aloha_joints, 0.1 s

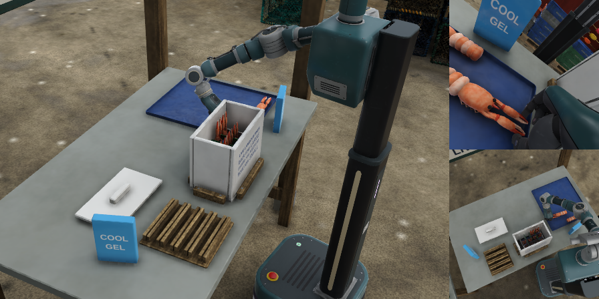R joints 67 2 -103 40 106 -95 -148, 499 -4 29, -1 1 -100, -100 -10 1, 17, tips 15 25 124, 15 69 125, 7 44 72, -10 40 63, -21 39 57. Torso joints 732. Base. Camera -420 1316 1063, 45 -68 -58, -81 -58 4
[1.174, 0.034, -1.796, 0.696, 1.854, -1.656, -2.587, 0.17, 0.015, 0.025, 0.124, 0.015, 0.069, 0.125, 0.007, 0.044, 0.072, -0.010, 0.040, 0.063, -0.021, 0.039, 0.057, 0.732, 0.000, 0.000, 0.000]

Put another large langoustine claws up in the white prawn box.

[1.270, 0.124, -1.785, 0.895, 1.884, -1.706, -2.466, 0.02, 0.015, 0.032, 0.122, 0.016, 0.060, 0.123, 0.007, 0.044, 0.069, -0.010, 0.040, 0.060, -0.020, 0.039, 0.054, 0.731, 0.000, 0.000, 0.000]
